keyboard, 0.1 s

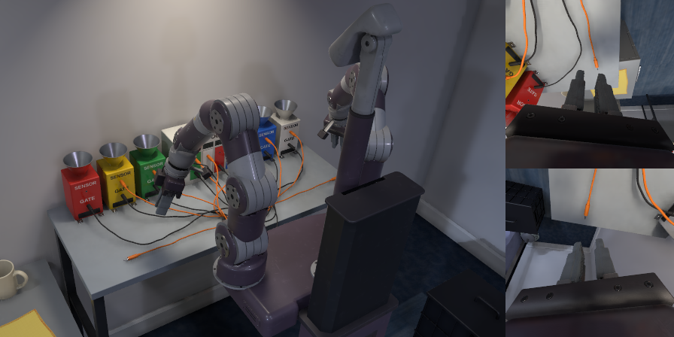R 362 949 1544, 19 94 29, -84 0 54, 20. L -188 948 1157, -32 94 -7, 20 0 -98, 20. Base. Camera 1907, 4 57 82, 100 -7 0

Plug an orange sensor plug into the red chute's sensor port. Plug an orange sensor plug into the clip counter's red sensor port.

R> d2 f9 w2 e4 L> a15 f9 s8 q4 j1
